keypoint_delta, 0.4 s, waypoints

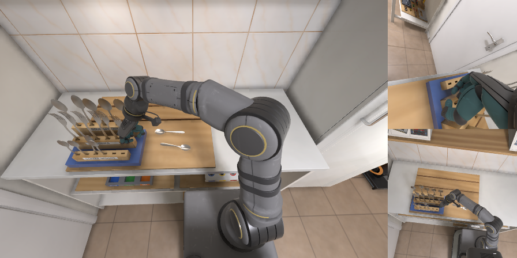R -211 467 305, 8 98 19, -85 17 -51, 7, tips 15 25 91, 15 53 92, 5 37 62. Base. Head -2 53. Camera 595, 0 80 60, 100 0 0

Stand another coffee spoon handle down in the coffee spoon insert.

R560543563469502501492500489t500499500i500500500m500500500 B500500500
